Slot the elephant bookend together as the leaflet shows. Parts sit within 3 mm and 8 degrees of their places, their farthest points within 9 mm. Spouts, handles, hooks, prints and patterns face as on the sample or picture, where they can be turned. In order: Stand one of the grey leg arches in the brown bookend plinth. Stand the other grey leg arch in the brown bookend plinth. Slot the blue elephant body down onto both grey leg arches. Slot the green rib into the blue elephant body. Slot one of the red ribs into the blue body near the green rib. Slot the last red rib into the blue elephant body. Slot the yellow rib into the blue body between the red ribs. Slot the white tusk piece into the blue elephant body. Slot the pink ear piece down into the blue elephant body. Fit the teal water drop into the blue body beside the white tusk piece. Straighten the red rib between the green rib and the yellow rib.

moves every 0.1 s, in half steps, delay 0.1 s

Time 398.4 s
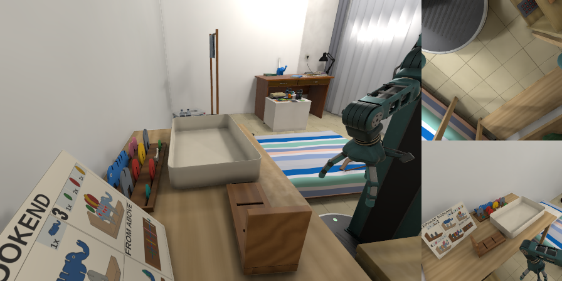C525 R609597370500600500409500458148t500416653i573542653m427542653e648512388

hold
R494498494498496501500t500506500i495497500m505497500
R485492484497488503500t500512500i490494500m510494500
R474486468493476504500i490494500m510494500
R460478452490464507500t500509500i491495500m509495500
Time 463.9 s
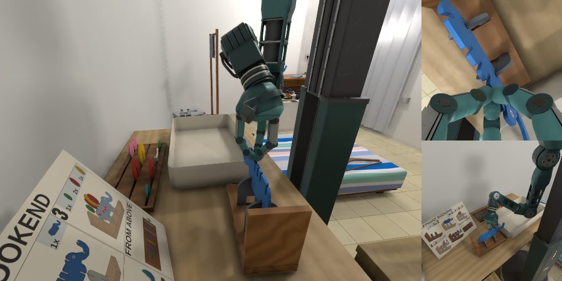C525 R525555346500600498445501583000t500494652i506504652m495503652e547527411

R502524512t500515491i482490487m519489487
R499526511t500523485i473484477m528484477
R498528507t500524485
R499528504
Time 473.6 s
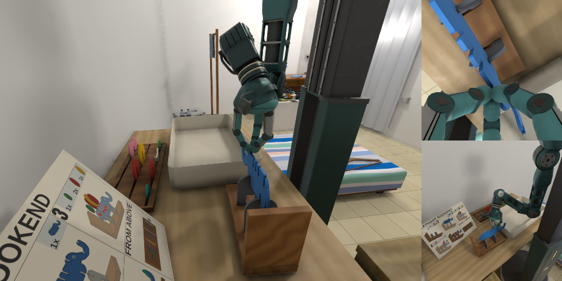C525 R524554353500600499445501584000t500492652i507504653m494504652e549528414

R498512486
R498514492
R499516498t500504498i493496496m506497497
R501518498t500512494i483490488m516491489
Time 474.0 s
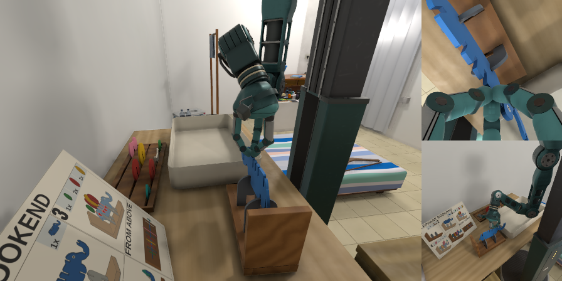C525 R524555351500600499445501583000t500493651i507504653m493504652e549528414

R500518494t500519488i473485478m526485479
R498518488t500521487i472484476m528484477
R500518485i472484477
R501522491m527484478
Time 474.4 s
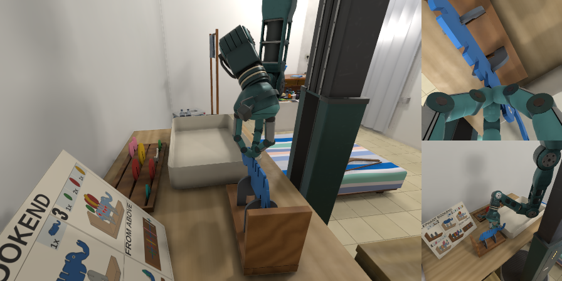C525 R524556349500600498445501583000t500495650i506503652m494503651e548528413

R500528500
R499530504t500498503i498499501m500500502
R499524504t500500503m502499502
R499526504
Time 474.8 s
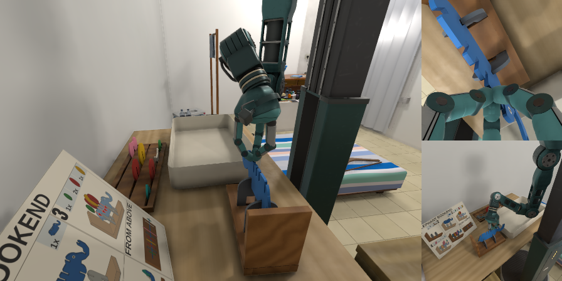C525 R524557348499600498445502583000t500494651i508504654m494504652e548527413

Rt500499500i494496497m503498499
R499520502t500509494i481489488m515491490
R498508501t500518489i472484478m524486481
R498504499t500522486i469482473m529483476
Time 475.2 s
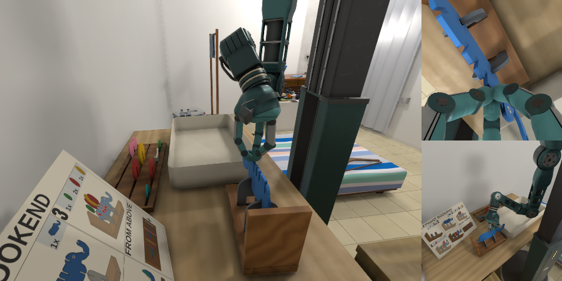C525 R524557348500600499445501584000t500494651i506503653m494503652e548528413

Ri470482474
Rm528484477
hold
R501504502
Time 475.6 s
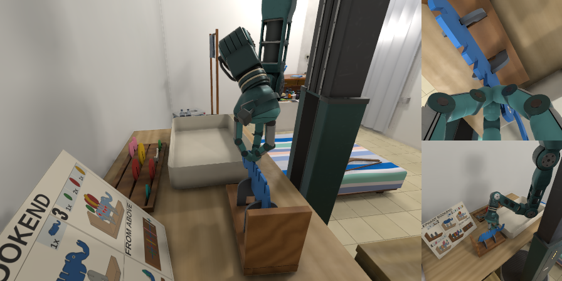C525 R524557348500600499445501584000t500494651i506503653m494503652e548528412

R500494500
R501482496
R502482472
R504492446
